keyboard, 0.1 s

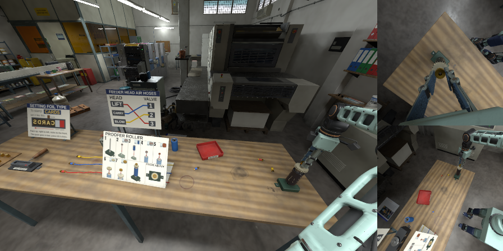R 592 508 422, 0 100 0, -60 0 -80, 28. Base. Camera 730, 0 56 83, 100 0 0

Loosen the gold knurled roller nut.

> q12 x28
